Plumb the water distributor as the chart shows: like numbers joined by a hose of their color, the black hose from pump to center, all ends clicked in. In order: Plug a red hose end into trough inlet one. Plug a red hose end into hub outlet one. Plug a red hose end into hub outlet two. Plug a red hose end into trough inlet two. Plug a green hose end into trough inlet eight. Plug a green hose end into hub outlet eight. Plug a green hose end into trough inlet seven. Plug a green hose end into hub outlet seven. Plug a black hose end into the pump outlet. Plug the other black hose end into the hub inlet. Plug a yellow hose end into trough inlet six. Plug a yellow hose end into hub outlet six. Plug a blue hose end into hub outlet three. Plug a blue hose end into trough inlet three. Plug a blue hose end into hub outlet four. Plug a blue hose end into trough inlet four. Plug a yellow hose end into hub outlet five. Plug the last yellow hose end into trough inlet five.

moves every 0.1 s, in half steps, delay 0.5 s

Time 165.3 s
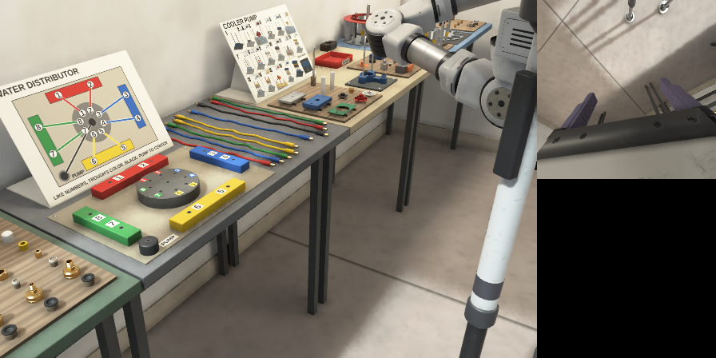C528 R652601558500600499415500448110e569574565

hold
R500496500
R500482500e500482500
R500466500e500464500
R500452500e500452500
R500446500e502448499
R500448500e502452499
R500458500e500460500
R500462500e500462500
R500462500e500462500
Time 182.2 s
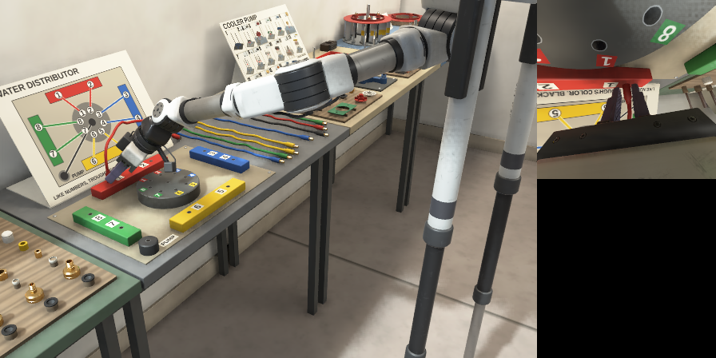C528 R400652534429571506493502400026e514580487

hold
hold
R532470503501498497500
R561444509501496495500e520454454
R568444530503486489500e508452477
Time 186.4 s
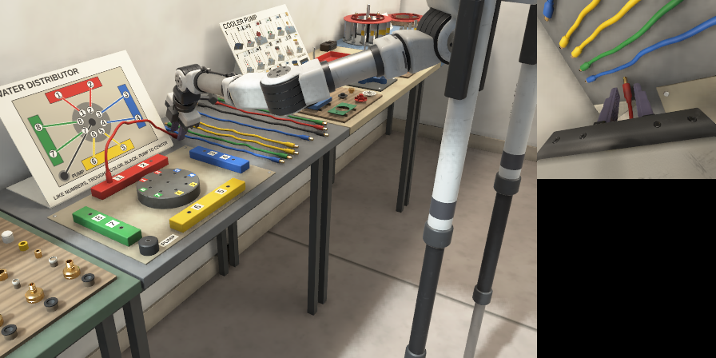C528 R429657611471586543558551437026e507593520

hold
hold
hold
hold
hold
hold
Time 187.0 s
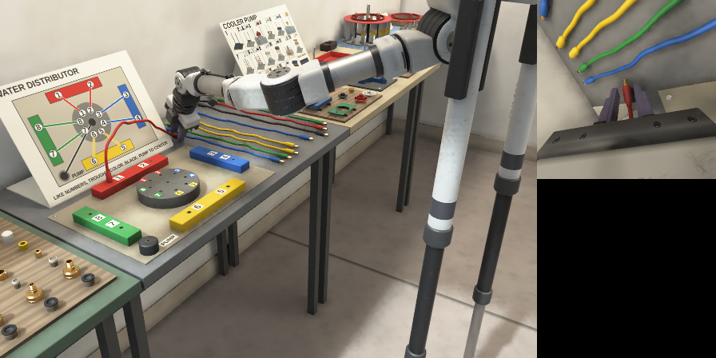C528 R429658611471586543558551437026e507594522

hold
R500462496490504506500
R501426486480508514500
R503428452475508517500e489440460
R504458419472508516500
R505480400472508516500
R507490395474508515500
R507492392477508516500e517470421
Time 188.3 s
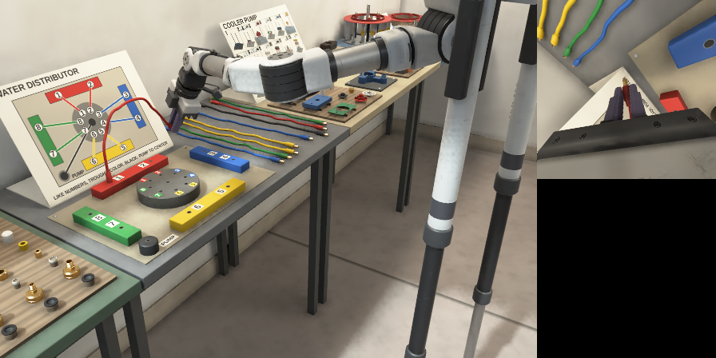C528 R430644591459588522544541420013e507582506

R506490393475508517500e534470439
R504492394475508517500e536472442
R496496401475508517500e530474455
R485502414474508515500
R468516444476508514500
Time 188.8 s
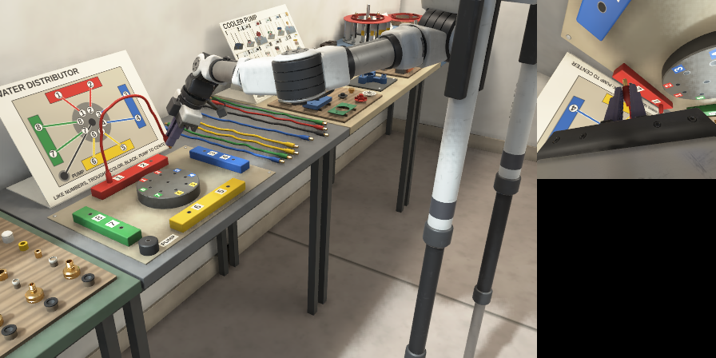C528 R432642563447585506532527409013e513574487

R456522475480506514500
R468520493487504510500
R487508498
hold
hold
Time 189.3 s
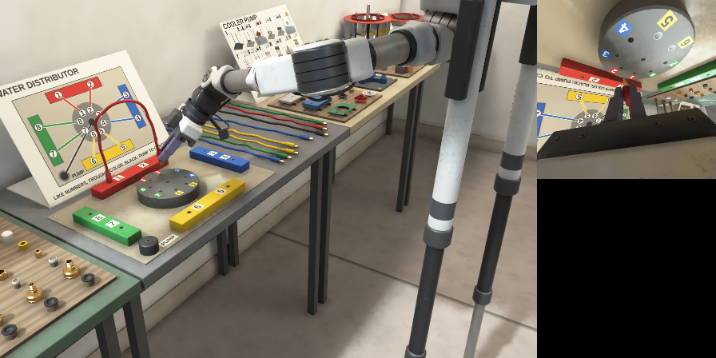C528 R432641536435576492522509403013e522568474

hold
hold
hold
hold
R501510502501498497500
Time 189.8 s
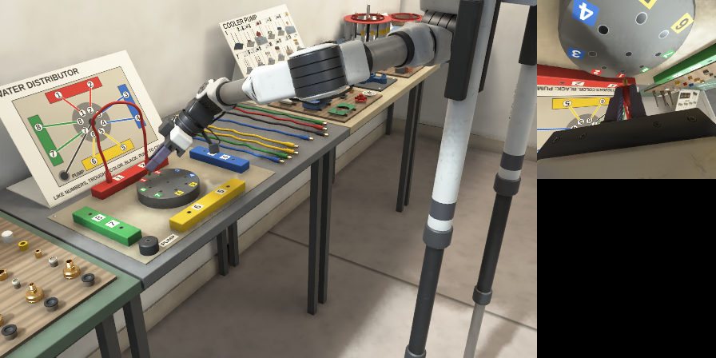C528 R425644533430570487519500402013e520570476

R504518502
R504520502501500497500
R502518499e498502504
R500512500e498498504
R499506498e498502504
R497504499
R495506499
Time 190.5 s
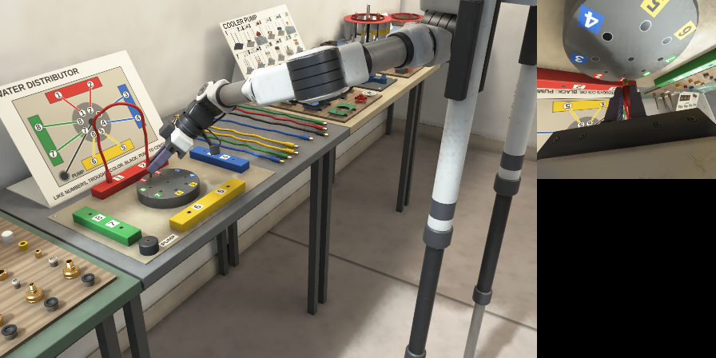C528 R426646533431571487520501402013e520572477

R496512500
R500516500
hold
R503506501
hold
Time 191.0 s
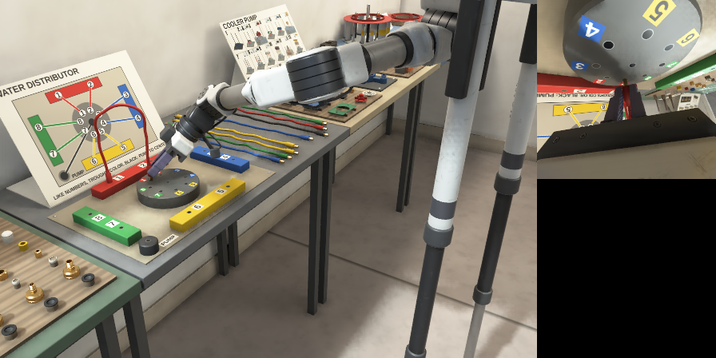C528 R426648533431571487519501402013e519572477

hold
R501508502
R500514500
R500518500
R500522500
R500522500
R500518500
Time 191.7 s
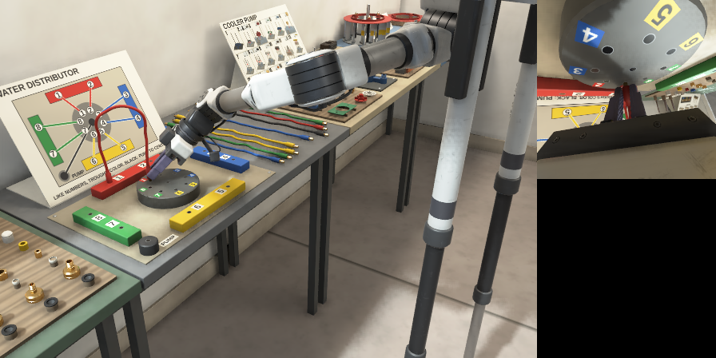C528 R425650533431571487519500402013e519573477

R500512500
R498506501
R498502501
R500498500
hold
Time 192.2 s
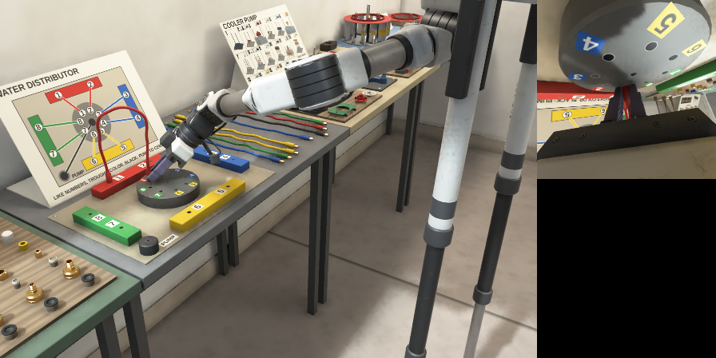C528 R425652533430570487519501402013e519575478

hold
hold
hold
R500498500500500500514
hold
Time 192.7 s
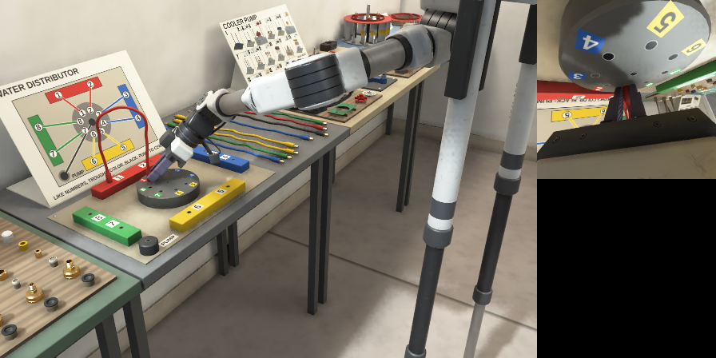C528 R425652533431571487519500402013e519575477

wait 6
R531472510501500497500e504472491
R564446523500502496500
R579448545497506486500
R581470564493510476500e488460519
R577486578492512470500e475462537
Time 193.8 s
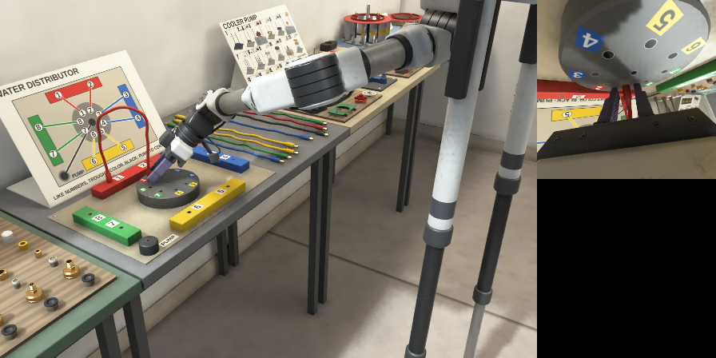C528 R425651533431571487519501402027e519575477

R577492583493512467500e472470544
R578494584492514466500e471476549
R578492584492514466500e468484557
R578494584492514466500e469494559
R575494584492514466500e470496564
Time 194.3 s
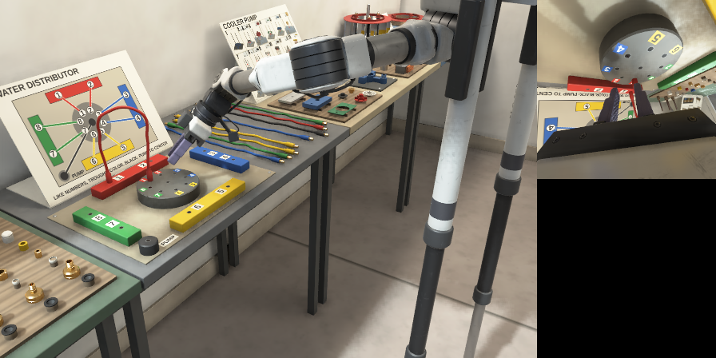C528 R440642541438577488515497401027e520566476

R576496581492514466500e472498564
R576498581493514467500e474506568
R574500577493514467500e476510571
R572502577492514466500e478516570
R571504575492512466500e480520578
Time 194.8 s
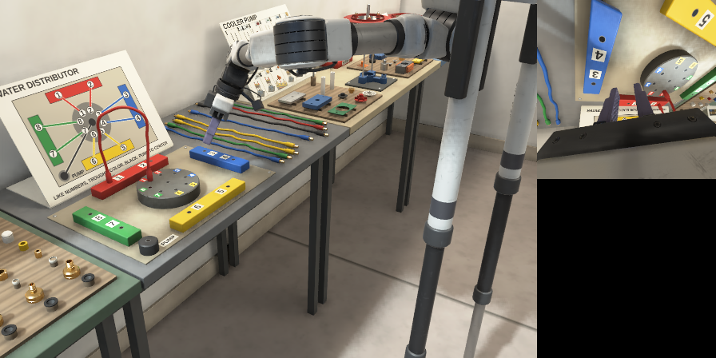C528 R460640563461591489500488401027e512560489

R570508573492512466500e484524581
R569510571493514467500e487530579
R568508570493514467500e492528578
R567512568493514467500e497530583
R566514566492514466500e501536587
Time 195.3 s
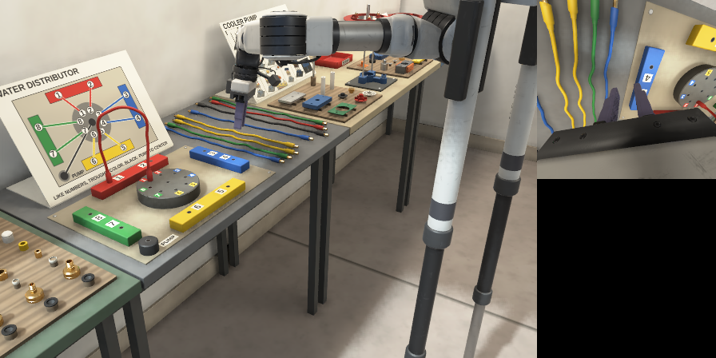C528 R480639584489598485482483403027e505562507

R564514567493514467500e507536584
R566516566493514467500e512536585
R565514564493514467500e517538587
R563514565493512467500e524538590
R563514565493512467500e531536591
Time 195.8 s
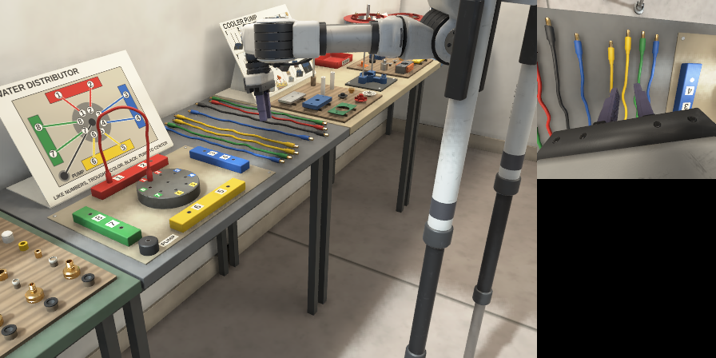C528 R498642603516596478465485407027e503569529

R563514565493514467500
R563514565493514467500
R560514560494512469500
R537508536496508481500
R514502513
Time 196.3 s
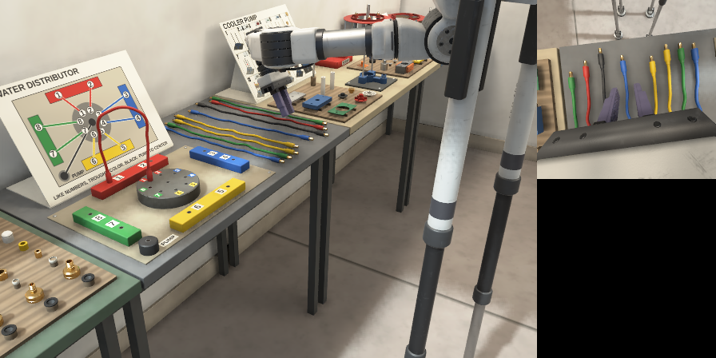C528 R515645620541585468450492414027e506579552

R500500500500500500500
hold
hold
R500500500
hold
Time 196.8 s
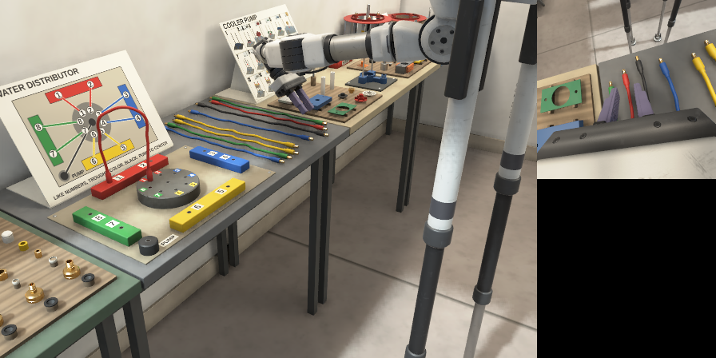C528 R529648635558570458440502420027e518588575

hold
R518516487500496500500
R536532475501494502500e481516458
R539540471501494502500e482518457
R529536479
R518534487500498500500
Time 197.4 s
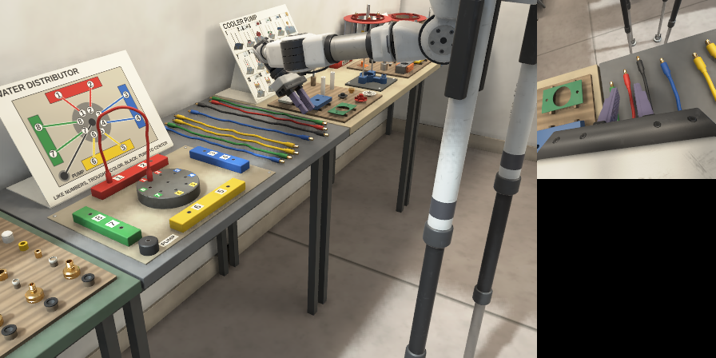C528 R529648635558570458440502420027e518588575

R509528495
R502516499
hold
hold
R500500500500500500473
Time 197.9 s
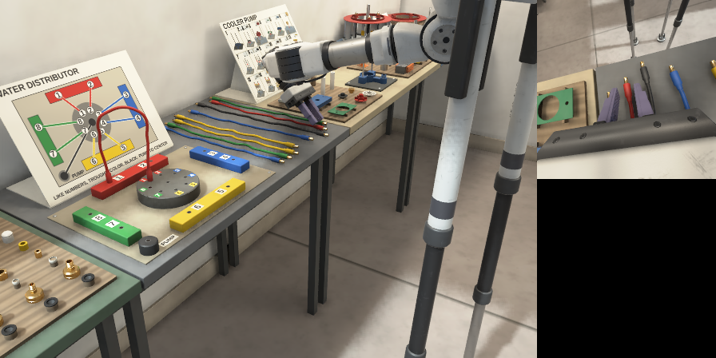C528 R537656630559570460443502418027e515592568

hold
hold
hold
hold
hold
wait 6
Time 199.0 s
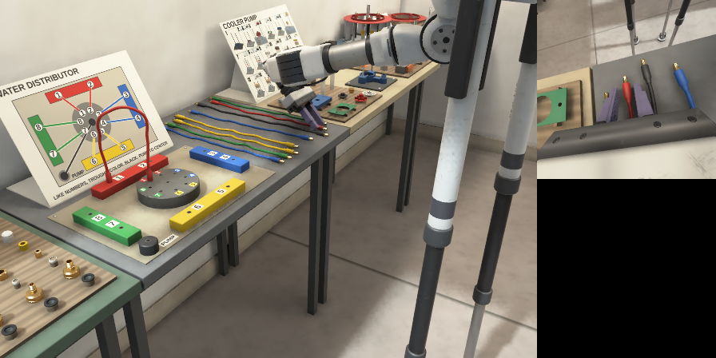C528 R537659630559570461443502418027e516594567

R497456499500500504500
R495418499501502513500e476444482
R491414496502506524500
R490438494500508532500
R488452495499508535500
R488456495500508537500
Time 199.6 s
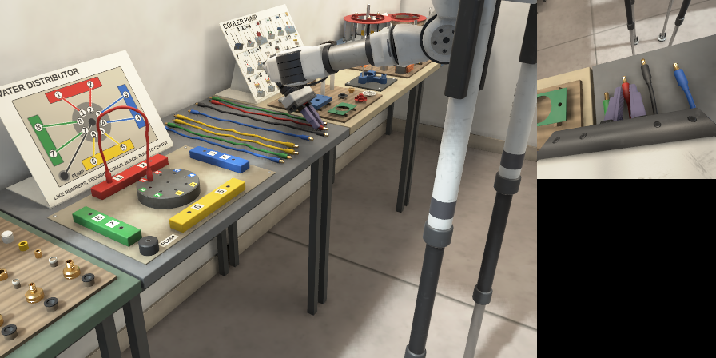C528 R537659630559570461443501418012e516594567

R486454496500508537500e496432505
R486454496500508537500
R486454496500508537500e505410509
R485454495500508537500
R486452496500508537500
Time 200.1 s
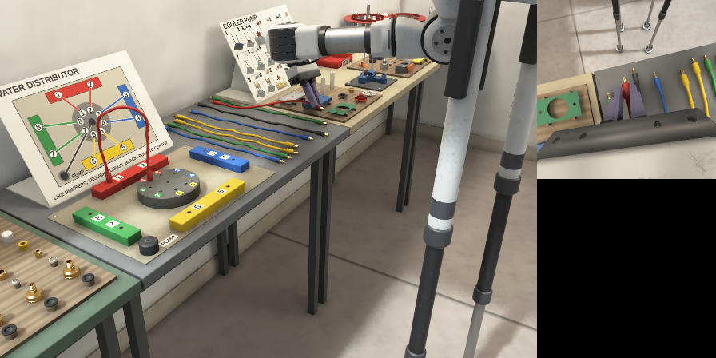C528 R535641629537583458440487421012e511579564

R488452495502508536500
R485452495501508538500
R482452492501508538500
R482452492501508538500e516442504
R478454490503508537500e517442502
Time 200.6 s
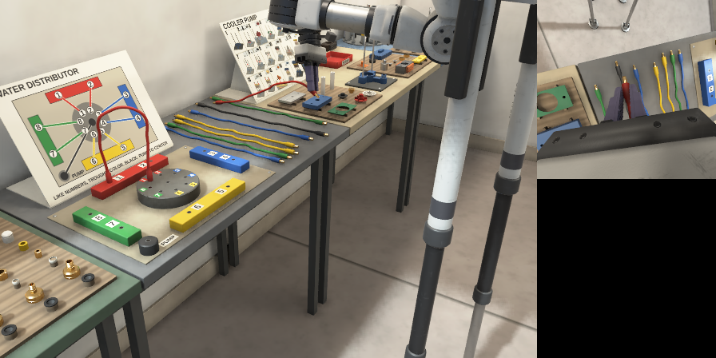C528 R531629627504590457443467425012e511559566

R476454486503506537500
R471454482503504537500
R464456477505504536500
R457460469507504537500e502466471
R446466457509502536500
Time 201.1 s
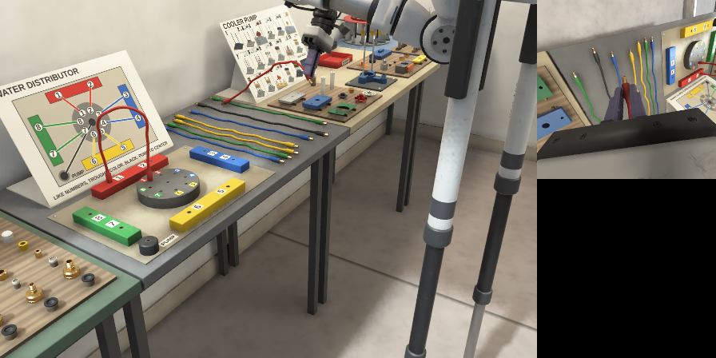C528 R527616625470586459452449428012e514545567

R433474448513500534500
R422488436516498528500
R418502429518496520500
R416512426517494513500
R414516427518494511500e474520398
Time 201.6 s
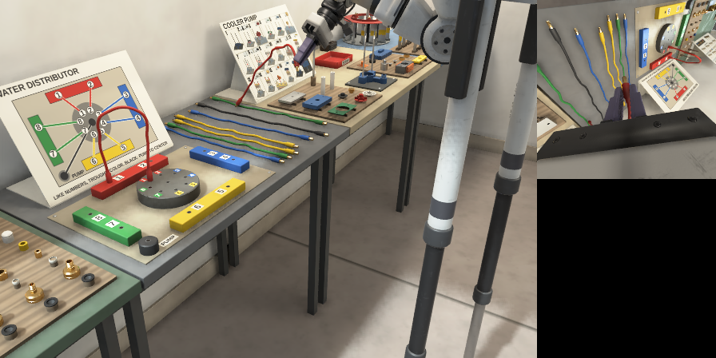C528 R518606619441573465468439427012e517533564

R415516429519494512500e473536393
R417514428519494512500e486526395
R417514428519494512500e493528396
R416514426518494511500e497536394
R416516426518494511500e505532400
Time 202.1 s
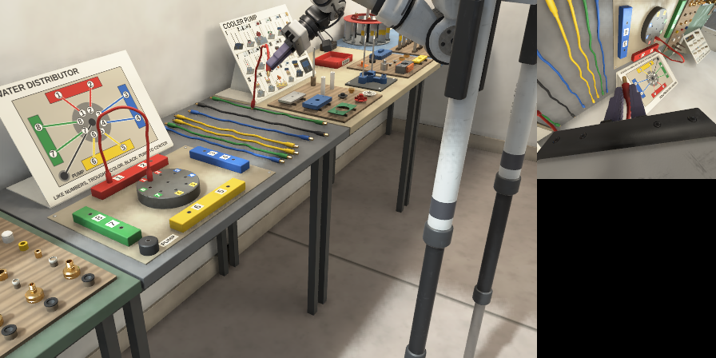C528 R497605601428564472483445418012e513528544

R414516427519494512500e515518409
R417516428519496512500e520512415
R419518427519496510500e522518418
R419524427519494505500e522524423
R420530428520494502500e523532427
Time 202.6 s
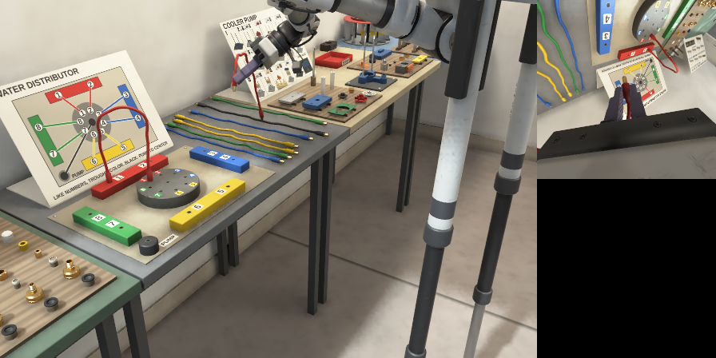C528 R474609582423561478493459409012e509537516

R425538430522496499500e524534433
R430546430522498494500e526536437
R433556432523500487500e526540441
R440564435522500483500e522542453
R449570444522500483500e518542462
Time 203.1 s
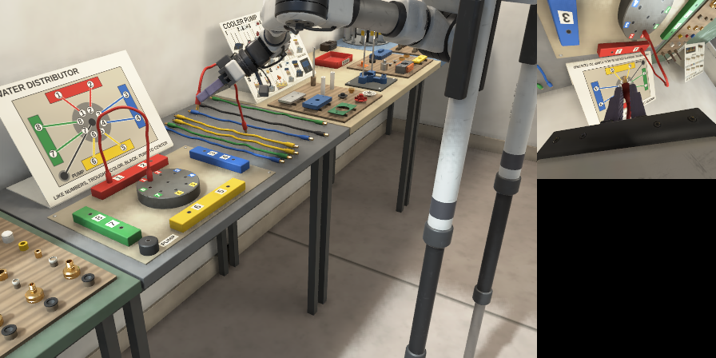C528 R452614563420557484501474403012e514542494

R458574455519500485500e509546476
R475574473512500489500e501546490
R491566492e498544497
R500542500e495532503
Re498510501
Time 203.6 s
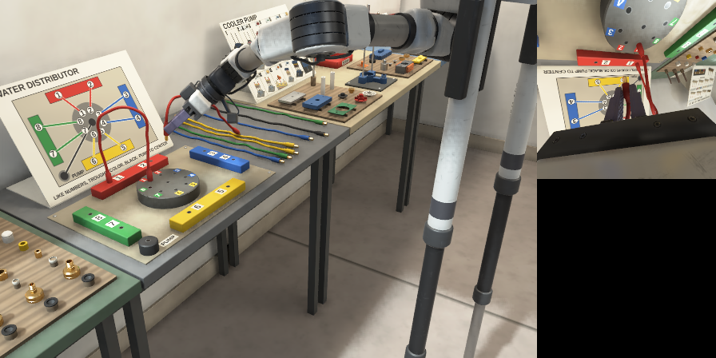C528 R435628545425566495502494400012e520552478

hold
hold
hold
hold
hold
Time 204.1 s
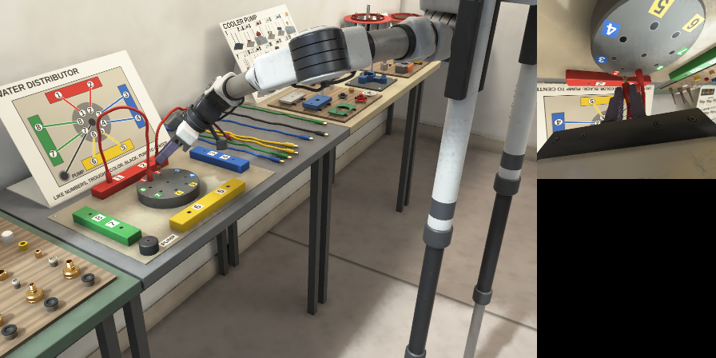C528 R430643540430571500502501400012e520563475

R500502500
R501510502
R501518502500502500500
R501520502
R500516500
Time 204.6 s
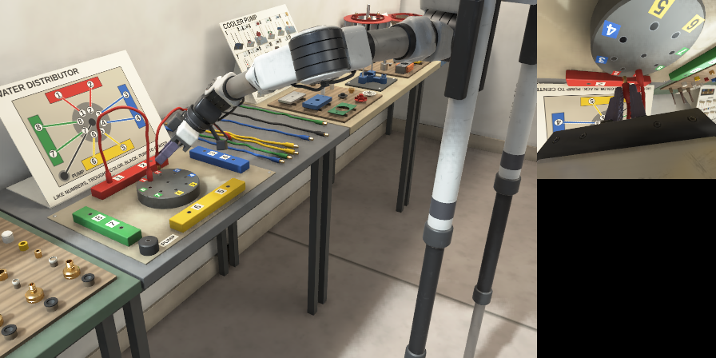C528 R430643540430571500502501400012e520563475

R501510502
R501506502
R498504501
R496504500
R497508502
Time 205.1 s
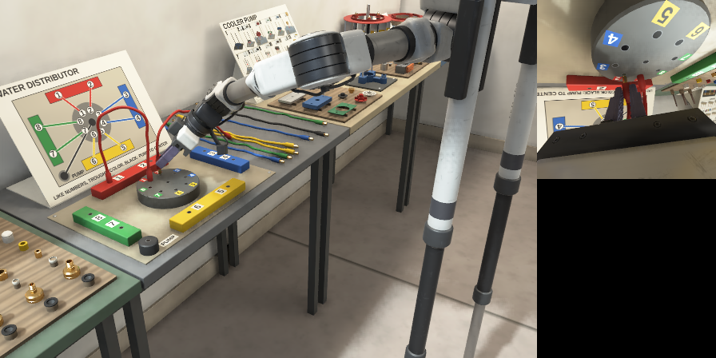C528 R430646540430571500501501400012e520565476

R498512501
R501512502
hold
hold
hold
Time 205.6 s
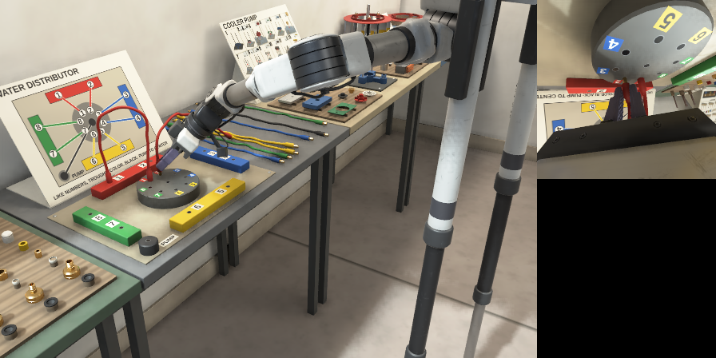C528 R430647540430571500501501400012e520566476

hold
R498508501
R498514501
R498518501e498508504
R498522501e498506504
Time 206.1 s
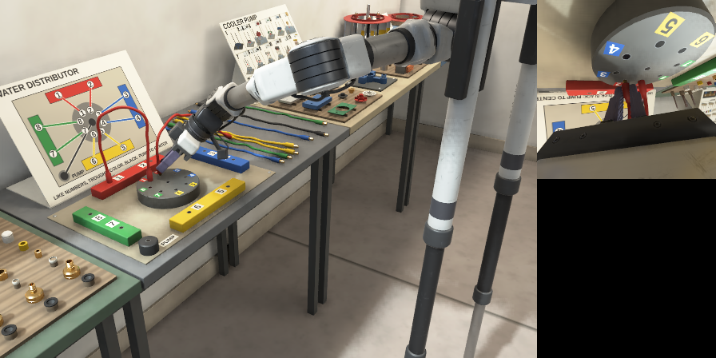C528 R430649540429571500501501400012e520568476

R498524501
hold
R498512501
R498508501
R498504501
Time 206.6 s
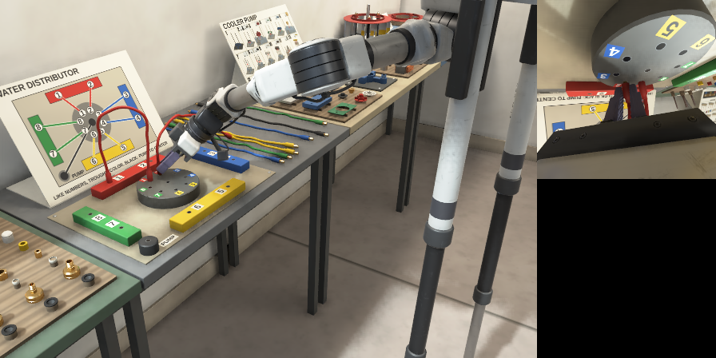C528 R430650540429570500501501400012e520568476

R498500501
hold
hold
R498500501500500500514
hold
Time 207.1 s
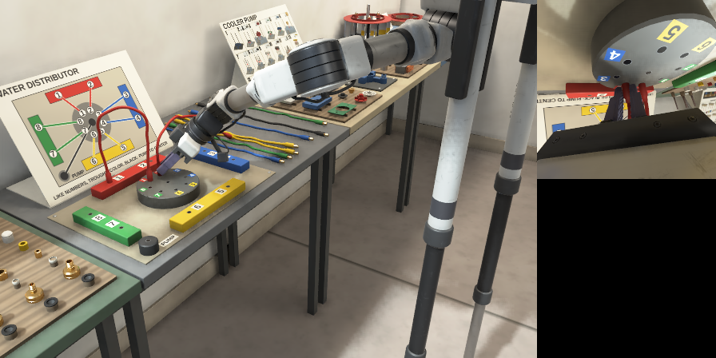C528 R430650540429570500501501400012e520569476

hold
hold
hold
hold
hold
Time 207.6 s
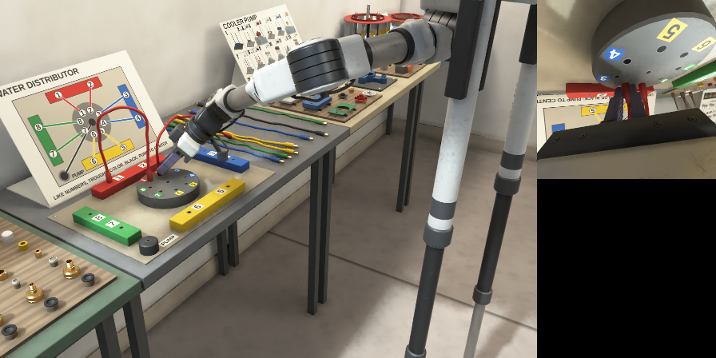C528 R430650540430571500501501400012e520568476

hold
hold
R533470504502498499500
R564444512502496496500e515454482
R575446531503488489500
R569468553504480479500
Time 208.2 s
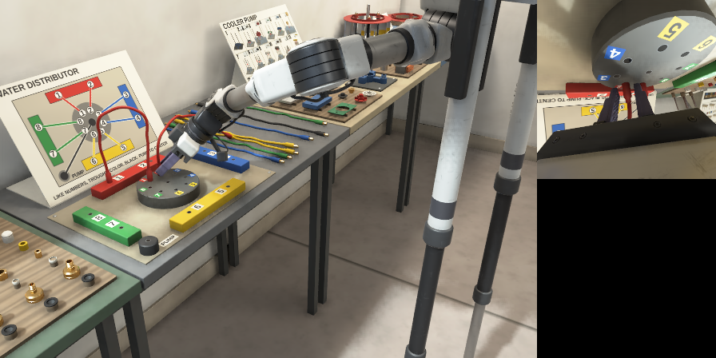C528 R430650540430571500501501400026e520568476

R562484568506476474500e469486546
R560488569506476474500e467486551
R560488569507474475500e468492553
R559490570507474475500e470502552
R557490571506474474500e468510557
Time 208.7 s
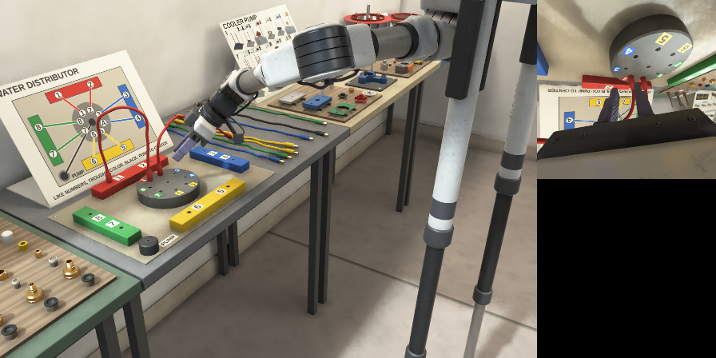C528 R442641545434575497507503400026e522562474

R554492570507474473500e472510555
R549494569508476474500e475514556
R543498567509476476500e478516554
R534502568510474478500
R526504566513474479500
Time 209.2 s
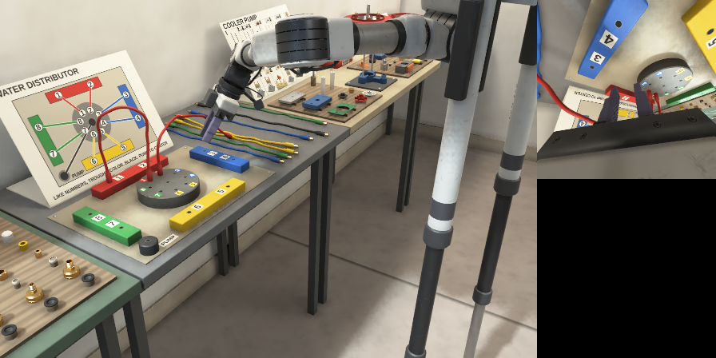C528 R458638563454588490530504405026e514559486

R518508563513474479500
R510512561514474480500
R502516564515474482500e491530544
R496518562517472481500e493528541
R493520560518472483500
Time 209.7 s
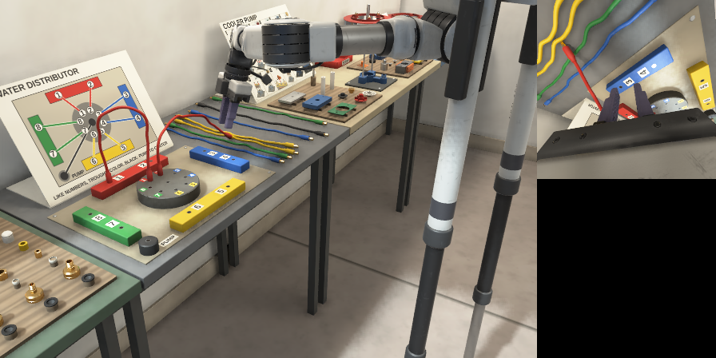C528 R469637581477597490552503415026e507563501

R490522559516474484500
R487520558516474484500
R488518555516474484500
R494512533511484491500
R498504513
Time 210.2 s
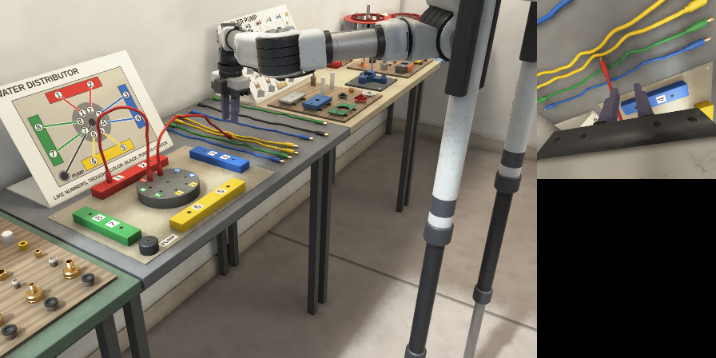C528 R470641597497600500572502430026e504571513

hold
R500500500500500500500
hold
hold
hold
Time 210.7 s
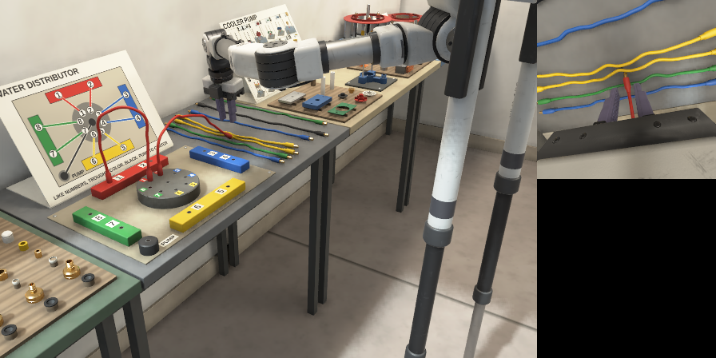C528 R468645610508599512584500445026e504580523

R499528498498496501500e501508502
R499556498498494501500e504522502
R500560500e505528504
R501544502e505522501
R500522500e503510501
R500508500e502504499
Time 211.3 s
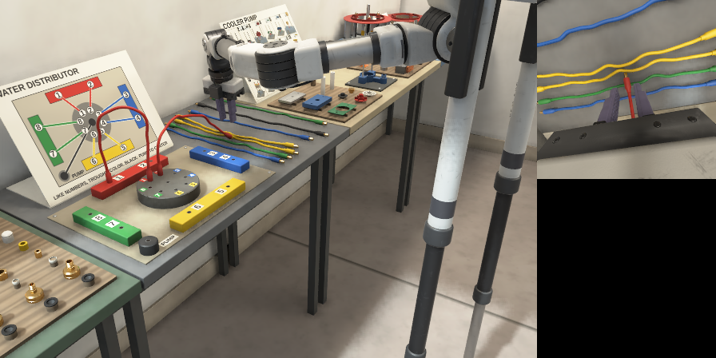C528 R468645610508599512584500446026e504580523

Re500498500
R500500500500500500474
hold
hold
hold
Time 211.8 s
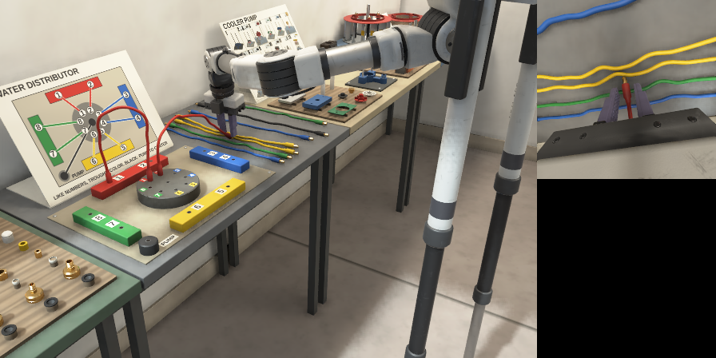C528 R468656610507599512585500448026e505585524

hold
hold
hold
hold
R493460495489502509500
